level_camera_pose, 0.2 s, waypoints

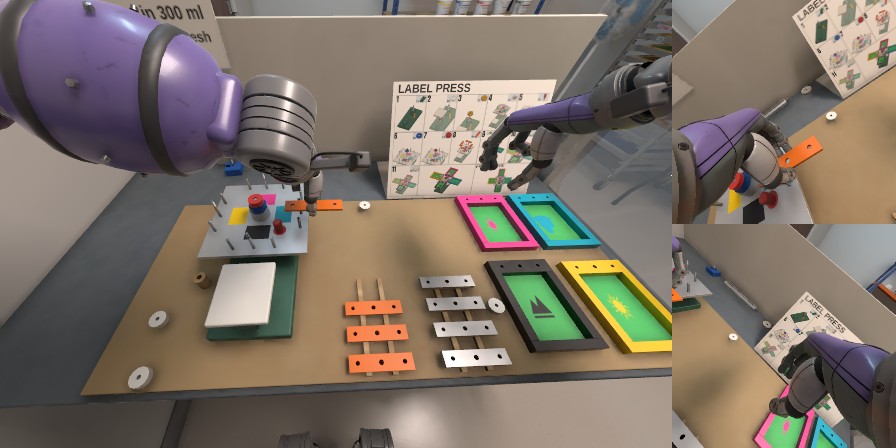R 285 236 315, 0 100 -1, -30 1 96, 39, tips 15 20 124, 24 74 125, 6 73 125, -10 40 66. L -45 300 306, 0 100 0, 4 0 -100, 21, tips 15 -29 124, 24 -65 125, 7 -65 125, -10 -42 56. Base. Head -3 50. Camera 463, 0 76 65, 100 0 0
R571559329500600499470501596039t500500500i500500500m500500500r500500500 L489575326500600500504500400021t500500500i500500500m500500500r500500500 B500500500 E500500

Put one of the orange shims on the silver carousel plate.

Ri500499500 L479572335500600500504500400006t502479493i499509497m499509497r500501500
